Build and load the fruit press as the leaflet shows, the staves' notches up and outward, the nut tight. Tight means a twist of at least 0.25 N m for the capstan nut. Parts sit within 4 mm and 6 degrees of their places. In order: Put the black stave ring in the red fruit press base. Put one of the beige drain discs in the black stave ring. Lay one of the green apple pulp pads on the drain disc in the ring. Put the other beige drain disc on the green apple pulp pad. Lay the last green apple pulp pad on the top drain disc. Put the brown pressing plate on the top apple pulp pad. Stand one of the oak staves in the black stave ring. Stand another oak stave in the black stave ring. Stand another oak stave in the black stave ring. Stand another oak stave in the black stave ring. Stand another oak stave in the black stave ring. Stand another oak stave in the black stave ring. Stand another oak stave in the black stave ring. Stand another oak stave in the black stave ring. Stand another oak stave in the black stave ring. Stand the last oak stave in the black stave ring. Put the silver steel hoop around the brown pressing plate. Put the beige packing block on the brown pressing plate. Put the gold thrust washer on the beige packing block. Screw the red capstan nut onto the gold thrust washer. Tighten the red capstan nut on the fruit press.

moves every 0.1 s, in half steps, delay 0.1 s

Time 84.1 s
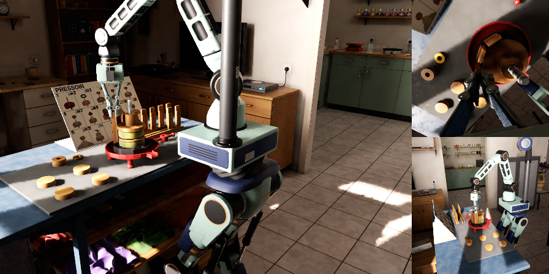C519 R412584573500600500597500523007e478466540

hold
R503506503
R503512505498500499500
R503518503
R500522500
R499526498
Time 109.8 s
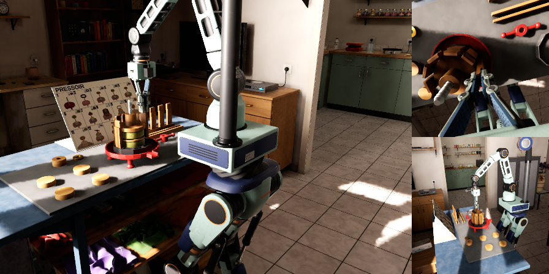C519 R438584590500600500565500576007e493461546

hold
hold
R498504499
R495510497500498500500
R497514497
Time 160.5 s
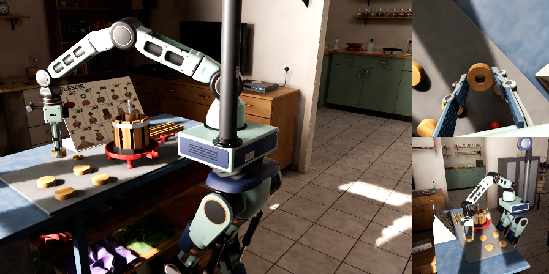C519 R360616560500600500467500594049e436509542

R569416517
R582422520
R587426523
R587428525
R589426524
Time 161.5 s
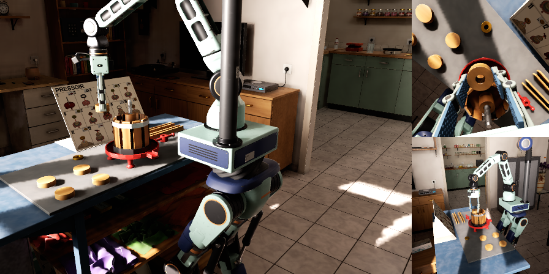C519 R404574571499600500467499594049e476467542

R588428523
R584442522
R573458520
R545492515
R514524507
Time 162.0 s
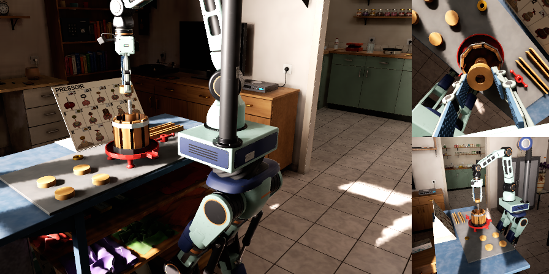C519 R426558577499600500467499594049e500459540

R499526502
hold
hold
hold
hold
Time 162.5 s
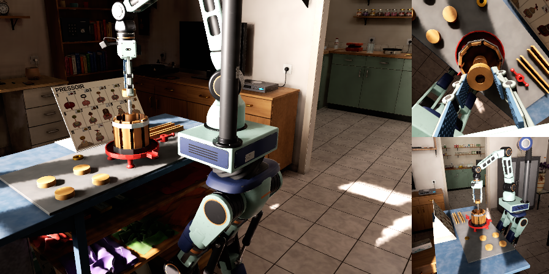C519 R427562577500600500467500594049e499459540

R498510501
R498520501
R498524501
R500524500
R500526500
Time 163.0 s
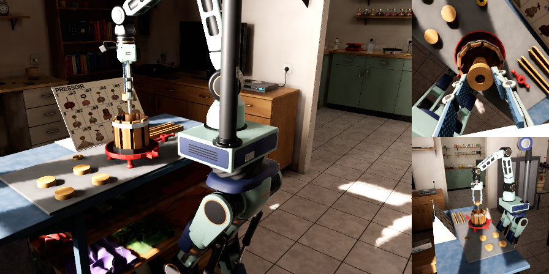C519 R427567577500600500467500594049e498459541

R500530500
R500540500
R498546501
R498542501
R498532501
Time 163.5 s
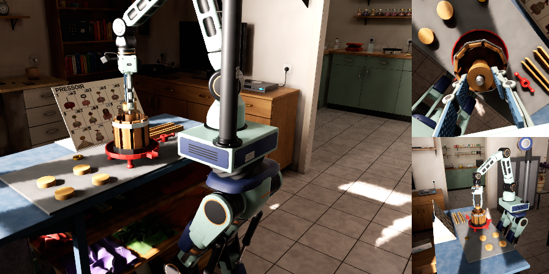C519 R427577577500600500467500594047e493461542

R500518500
hold
hold
R500502500500500500521
hold
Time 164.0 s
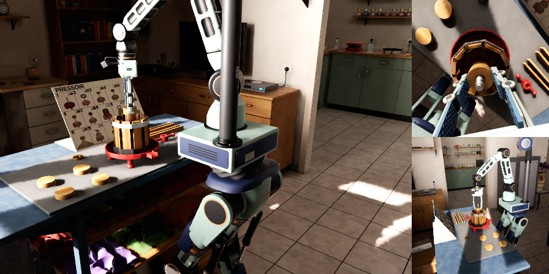C519 R427580577500600500467500594048e491461542

R500500500
hold
hold
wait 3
R500476500
R496452499
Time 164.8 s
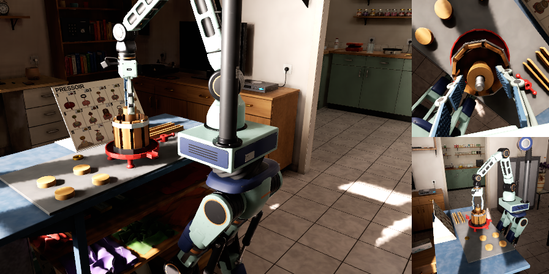C519 R427580577500600500467500594068e491461542

R477440498500498500500
R454448497500496500494
R427494498499494498500e443518502
R410548496499492498500e405534508
R400580495500490500500
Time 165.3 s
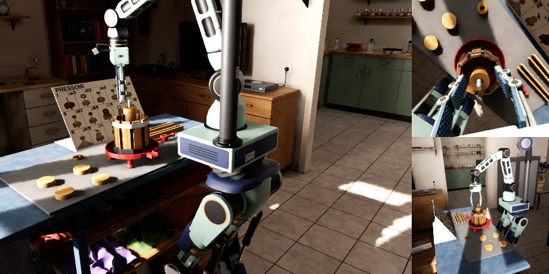C519 R417569577500600500464500593062e489462542

R404584496501490502500
R406582495501492502500
R404582498501492502500
R404584496501492502500
R408582497501492504500
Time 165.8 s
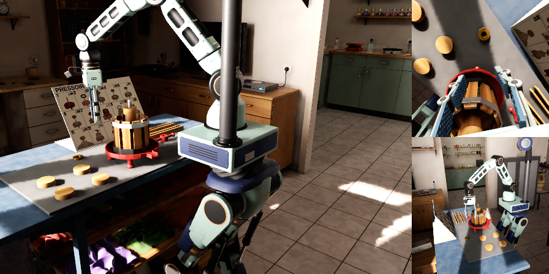C519 R391591576501600500456501590062e461478546

R416586495501492504500
R434582499501494502500
R461572500501496502500
R486554502
R498528501
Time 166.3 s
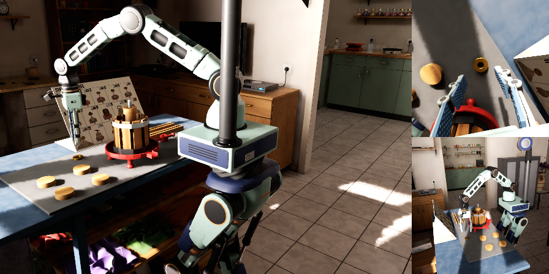C519 R372612575502600500451501587062e443499550

hold
R500500500
hold
R500504500
R500520500
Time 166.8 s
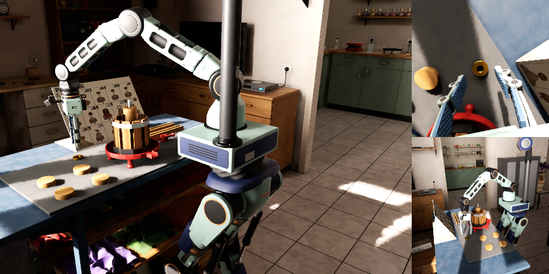C519 R371616575500600500451500587062e442500550

R502536499
R500544500
R500544500
R500538500e489520497
R500528500
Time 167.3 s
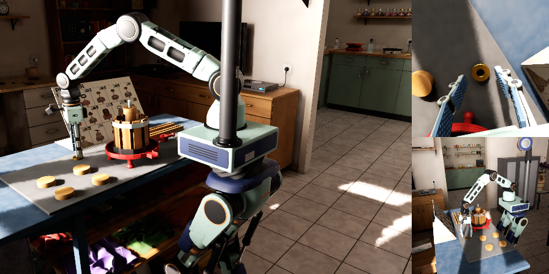C519 R371625575501600500451500587062e439505551

R500514500
hold
hold
R500500500500500500462
hold
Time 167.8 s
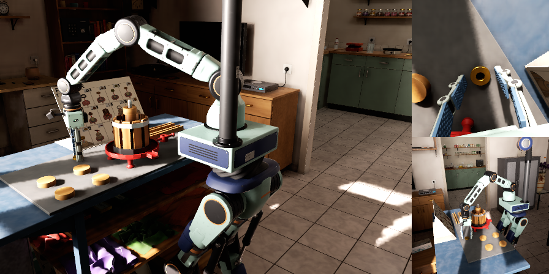C519 R372629575500600500451500587062e438507550

hold
hold
hold
hold
hold
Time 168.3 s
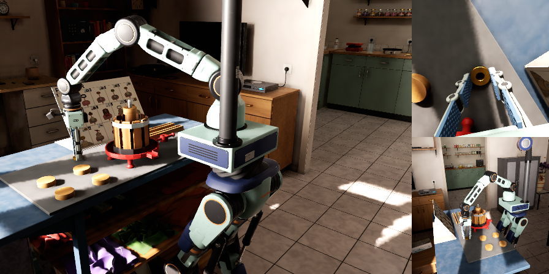C519 R372629575500600500451500587038e438507550

hold
hold
hold
R500480500
R500454500
R506424500
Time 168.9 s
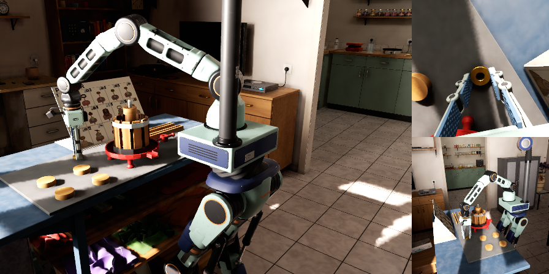C519 R371626575500600500451500587038e439506550

R515406500
R530396503500498500500
R548396502500494500500
R567402503499494498500
R580412504499494498500
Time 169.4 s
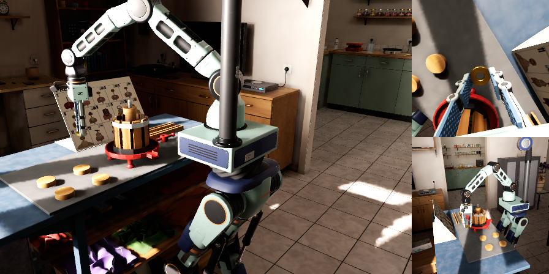C519 R380600575499600500448499586038e450489548

R586416505499492498500
R590418504499490498500
R592418503499492496500
R590422504499492496500
R590420506499492498500
